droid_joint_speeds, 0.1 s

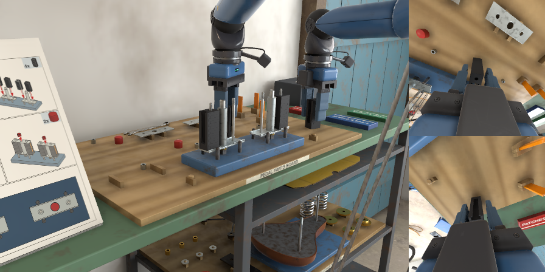R joints 10 2 82 0 -85 -85, 439 -281 49, 0 0 -100, 97 -26 0, 41. L joints -31 37 33 0 -70 49, 537 -59 67, 0 0 -100, 31 -95 0, 41. Torso joints 817. Base. Camera -136 627 311, 70 -64 -30, -67 -74 1

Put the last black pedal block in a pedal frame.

[0.00, 0.00, -0.01, 0.00, 0.00, 0.00, 0.56, -0.01, -0.02, 0.01, 0.00, 0.01, 0.01, 0.56, 0.000, 0.000, 0.000, 0.00]
